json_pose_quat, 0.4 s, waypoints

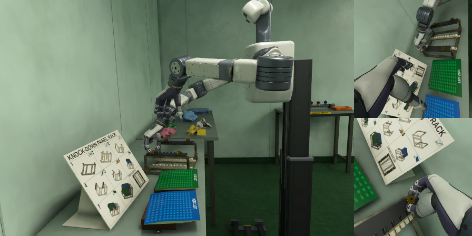R 618 18 954, -1 0 -100, 88 47 -1, 19, tips 14 30 124, 24 64 125, 6 63 125, -10 41 57, -21 40 52. L 476 294 1175, 0 0 -100, -64 77 0, 96, tips 15 12 123, 21 -106 124, 4 -106 125, -13 -107 122, -28 -104 102. Base. Camera 357 1312 1336, 10 -98 -16, -99 -9 -5
{"right": {"position": [0.618, 0.018, 0.954], "rotation": [0.003, -0.513, -0.858, 0.003], "gripper": 0.019, "thumb": [0.014, 0.030, 0.124], "index": [0.024, 0.064, 0.125], "middle": [0.006, 0.063, 0.125], "ring": [-0.010, 0.041, 0.057], "little": [-0.021, 0.040, 0.052]}, "left": {"position": [0.476, 0.294, 1.175], "rotation": [0.000, 0.340, -0.940, 0.002], "gripper": 0.096, "thumb": [0.015, 0.012, 0.123], "index": [0.021, -0.106, 0.124], "middle": [0.004, -0.106, 0.125], "ring": [-0.013, -0.107, 0.122], "little": [-0.028, -0.104, 0.102]}, "base": [0.000, 0.000, 0.000]}

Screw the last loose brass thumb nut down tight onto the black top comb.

{"right": {"position": [0.620, 0.018, 0.954], "rotation": [-0.001, -0.830, -0.557, 0.002], "gripper": 0.004, "thumb": [0.018, 0.049, 0.118], "index": [0.022, 0.054, 0.122], "middle": [0.006, 0.056, 0.121], "ring": [-0.010, 0.043, 0.056], "little": [-0.022, 0.041, 0.051]}, "left": {"position": [0.477, 0.294, 1.174]}}
